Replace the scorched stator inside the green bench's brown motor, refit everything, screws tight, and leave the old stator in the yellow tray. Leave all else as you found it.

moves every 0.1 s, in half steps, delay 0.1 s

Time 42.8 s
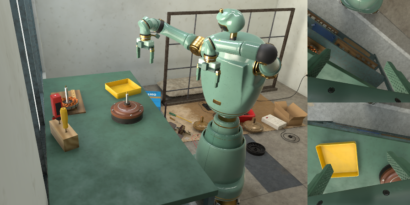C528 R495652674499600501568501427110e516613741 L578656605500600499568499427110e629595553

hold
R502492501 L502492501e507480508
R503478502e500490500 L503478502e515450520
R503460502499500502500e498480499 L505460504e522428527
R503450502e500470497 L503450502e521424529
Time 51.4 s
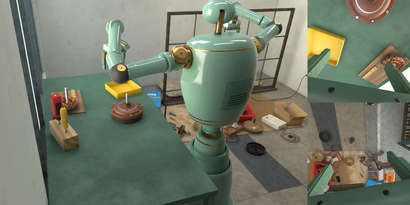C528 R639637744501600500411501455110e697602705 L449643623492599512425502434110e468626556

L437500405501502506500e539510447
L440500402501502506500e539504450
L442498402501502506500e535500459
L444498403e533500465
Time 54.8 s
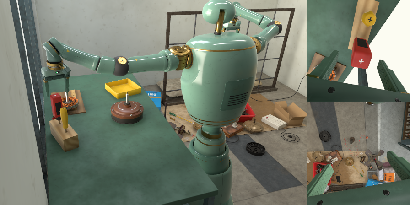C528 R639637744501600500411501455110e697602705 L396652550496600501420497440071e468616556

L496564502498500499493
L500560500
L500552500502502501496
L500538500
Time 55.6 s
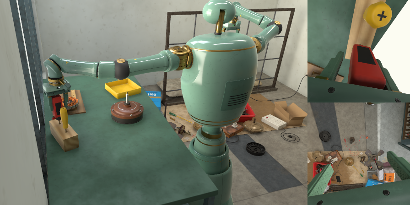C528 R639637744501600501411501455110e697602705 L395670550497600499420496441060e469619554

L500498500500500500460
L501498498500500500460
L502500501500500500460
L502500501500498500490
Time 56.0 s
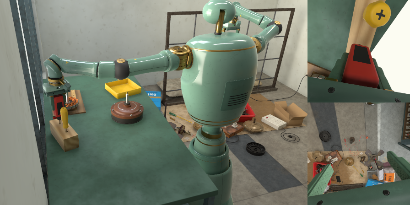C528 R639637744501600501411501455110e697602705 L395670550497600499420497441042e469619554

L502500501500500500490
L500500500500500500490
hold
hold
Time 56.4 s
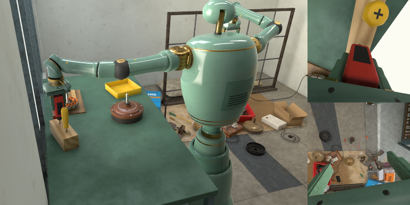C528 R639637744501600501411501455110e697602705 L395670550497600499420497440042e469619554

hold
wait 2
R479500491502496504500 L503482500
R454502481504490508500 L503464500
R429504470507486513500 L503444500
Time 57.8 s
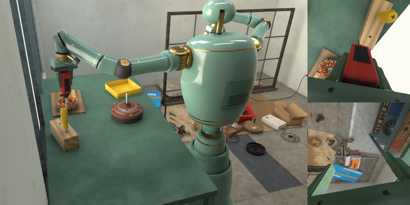C528 R594639725473595513431490429103e682600716 L404645564496600498426495433042e472617551

R398502456511480521497 L566494595502482497500
R396502454511478521500 L567492596502482497500
R395502456511478521500 L566492595502482497500
R396502457511480521500 L563492595502482497500
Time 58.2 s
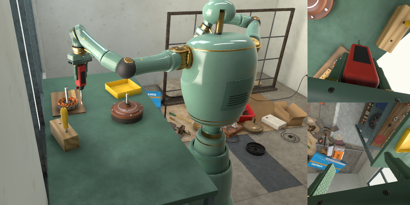C528 R572640716457589515444487418100e667600722 L417644583496600498436496424042e476614545

R396504454511480521497 L564494596502480497500e488490516
R396502454511480521500 L564494593502480497500
R396502454511480521500 L563492592501482498500
R398502456511480521500 L563494592501482498500
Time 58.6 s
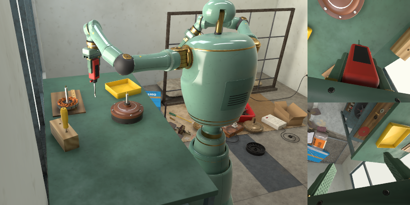C528 R549641706443581514460487409097e650602726 L431643603498600498447497415042e474611548

R398502456511478521497 L564494593503482500500e470508542
R397502453512478520500 L564494593503482500500
R397502453512480520500 L563492592501480498500
R399502454510480520500 L563494592502480497500
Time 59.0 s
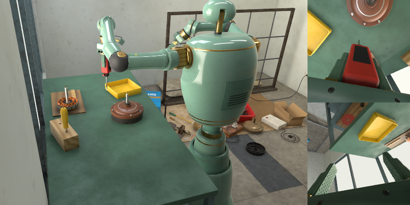C528 R527641696430571510476491403094e631607726 L444642623498600498459498409042e468612557

R399500457511480521497 L561496594504482498500
R402500456511480521500 L561496591503482500500
R406500457511482519500 L561494591501482498500e475500587
R426500465509486515500 L562492589502482497500e483482580
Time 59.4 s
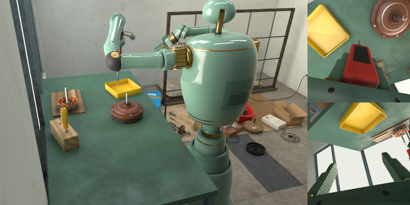C528 R506642687420560504492496400091e613615722 L457641643499600499472499404042e460618575

R447500474507488513500 L562492589502480497500e489472583
R473500486 L563492592501480498500e493472586
L561492594503482500500e501462587
L564492593503482500500e508454585
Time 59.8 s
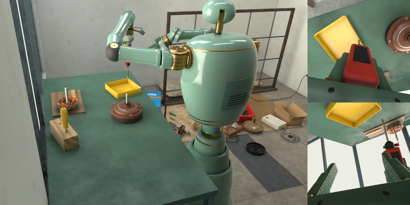C528 R496642682416554500499500400091e604619717 L471640663500600499486499401042e458613594

Re502500501 L561492588504482498500e514452579
L550494572504484498500e516460564
R500500500 L533496551501490498500e514472544
L517496526501494498500e508482519
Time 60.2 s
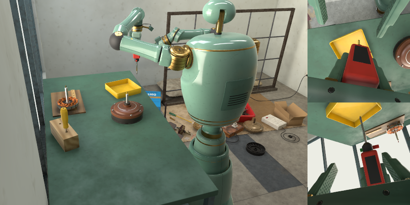C528 R496642682416554501499500400091e604619717 L482639680500600500498500400042e461603611

hold
hold
hold
hold
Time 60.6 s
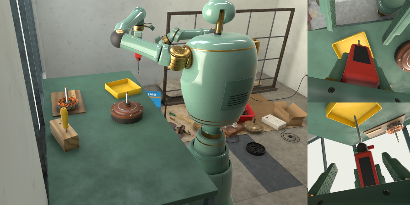C528 R496642682416554501499500400091e604620717 L483639682500600500499500400042e462601614

hold
hold
R503498500
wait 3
B500500501
B501499505
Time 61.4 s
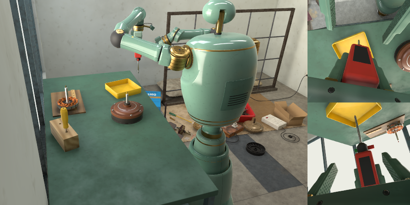C528 R496642682416554501499500400091e604619718 L483639682500600500499500400042e462601614

B503498512
B504496520
L501498498 B505495526
B507494533
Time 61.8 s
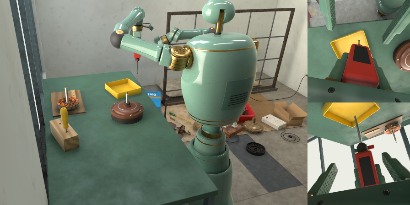C528 R494642680416554498503500400091e601619719 L481639679500600500503500400042e462601610

B509493540
B510492546
B511491551
B512489557
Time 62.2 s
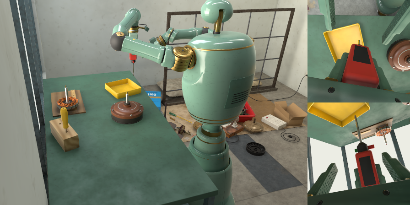C528 R487642672417554488514500401091e589619723 L475639670500600500514500401042e463601599

B513489562
B515488568
B516487572
B517487575
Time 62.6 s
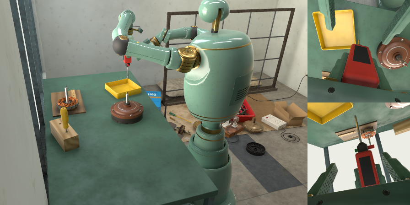C528 R479642658420554473532500405091e570619727 L467639654500600500532500405042e469601582

B517487577
R501498498 B517486581
B518485583
B519485583
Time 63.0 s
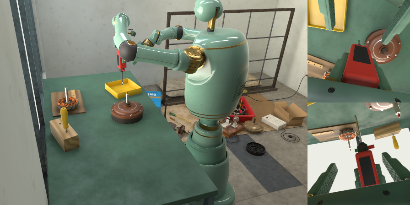C528 R472642639429554455553500415091e544619727 L462639632500600500553500415042e480601562

B519485585
B519486585
B519486585
B518485585
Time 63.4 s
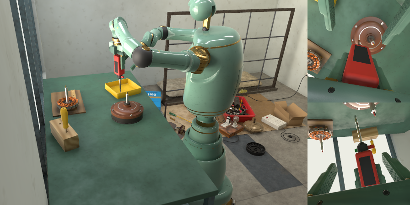C528 R469642617442554439573500431091e518619720 L461639607500600500573500431042e497601544

B518486582
B518486580
B517486578
B516487575
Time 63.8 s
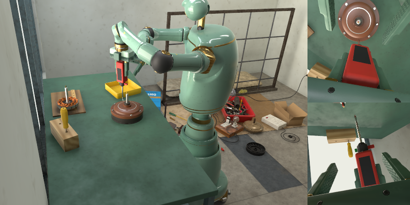C528 R473642594459554426587500451091e494619707 L468639583500600500588500452042e517601531

B515488571
B515488567
B514489562
B512490556
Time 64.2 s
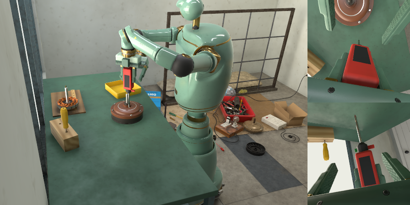C528 R481642577476554419596500471091e477619691 L478639565500600500596500472042e537601525

B511491551
B510492546
B508493540
B507494533
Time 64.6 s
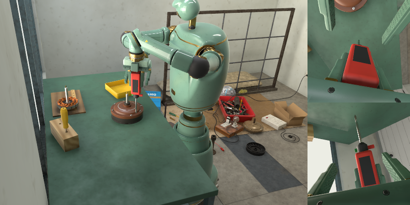C528 R488642565489554417599500487091e467619677 L487639553500600500599500487042e552601522

B506495526
B504496519
B502497512
B501499506
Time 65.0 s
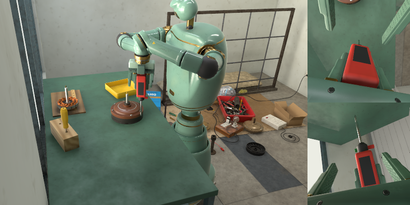C528 R493642559496554416600500495091e462619669 L492639547500600500600500495042e560601522

hold
hold
hold
hold
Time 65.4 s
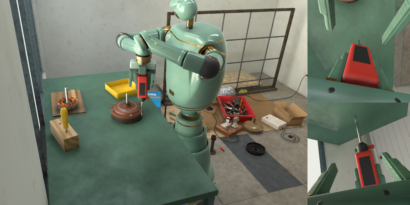C528 R493642559497554416600500496091e462619668 L493639546500600500600500496042e561601522

R504512485
R506528467
R506538454
R507540449
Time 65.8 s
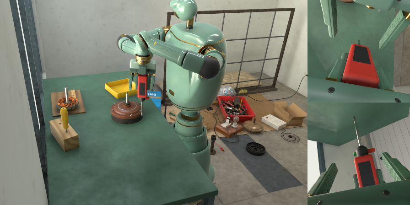C528 R494646554497554416600500496091e464622665 L493639546500600500600500496042e561601522

R503536454
R497526465
R489514481
R482504494
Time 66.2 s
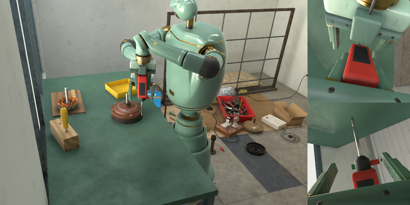C528 R494653544497554416600500496091e469626658 L493639546500600500600500496042e561601522

R480498500
R483498502
R488498503
R496498502
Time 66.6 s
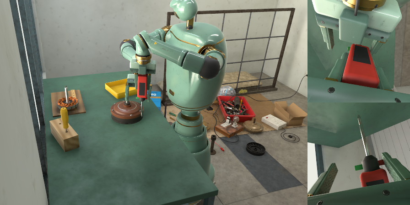C528 R490653544497554416600500496091e469627659 L493639546500600500600500496042e561601522

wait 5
R503498500
hold
hold
hold
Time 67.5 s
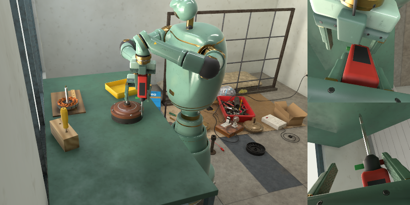C528 R490653544496554416600500496091e469626659 L493639546500600500600500496042e561601522

R514498501
R528496504
R528486522
R521472542
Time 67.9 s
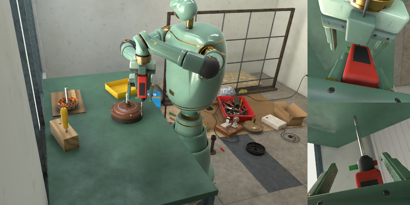C528 R493652545497554416600500496091e469627658 L493639546500600500600500496042e561601522

R512460563
R503456574500500500497
R480464581506500499500e462460562
R458476584513498500497 L502498504
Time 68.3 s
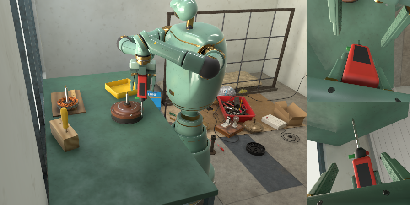C528 R495645558496554416600500496088e463623666 L493639546500600500600500496042e561601522

R438488583516498500500 L501500521500506500500e495492503
R424494581517500498497 L500504543500514500500e489484507
R419498581517500498500 L500510568500522500500
R420498582518498499500 L499516588500528500500
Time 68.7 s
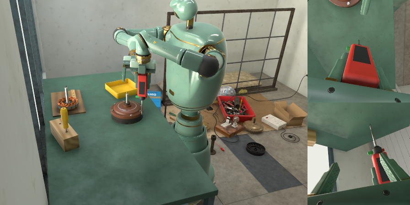C528 R481643575497563422600500496082e456616682 L493640552500600500599500489042e560600523

R420500582518498499500 L498516597499530502500
R419500581518500499495 L499516598499530502500
R420498580518500499500 L499516598500530500500
R420498580518500499497 L499516598500532500500
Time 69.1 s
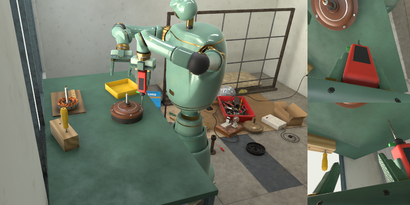C528 R464643593497572431600500496077e453613699 L493645573499600499595500468042e551599526

R419500581518500499500 L500516601500532500500e433504537
R420500582517498498497 L498518600500532500500e431508540
R420498582517498498500 L498516597500530500500e431512545
R418498583518500499500 L499516593500530500500e437506548
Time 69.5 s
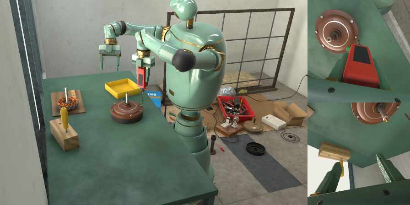C528 R446643610498581441600500496071e453611712 L492649594499600499584500446042e537599534

R422498581517500501500 L499512573500524500500e452502541
R423498579517500501495 L501506551502516501500e468508528
R423498579518500499500 L500502526502508501500e485506513
R421498578517500498497
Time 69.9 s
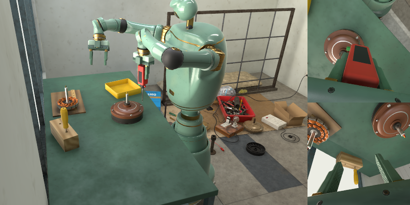C528 R429643627498587452600500496066e454610719 L492652609499600499575500434042e526601543

R420498580517500501500 L503498500
R428500576517500501500
R443498560513500500500 L502496501
R460498542510500500500
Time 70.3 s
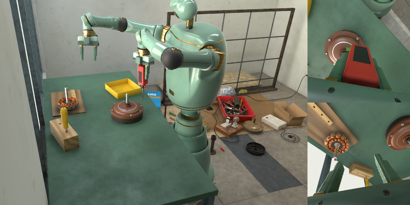C528 R413643643499593463600499496063e455608721 L492652609499600499575500434042e526601543

R477500523
hold
hold
hold
hold
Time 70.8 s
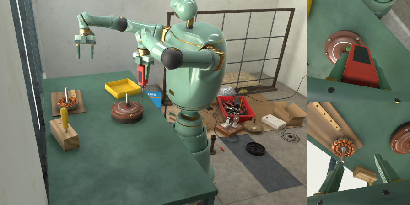C528 R409643647499594466600500497063e455608720 L492652609499600499575500434042e526601544

hold
R501498498
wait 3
L497500500
L492506501
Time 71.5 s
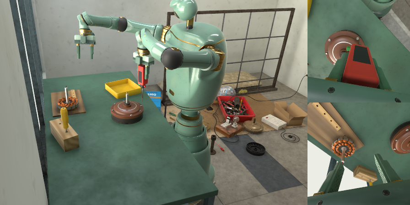C528 R409643647499594466600500496063e455608719 L492652609499600499575500434042e526601544

L492514501
L496522502
L500528500
L502528501
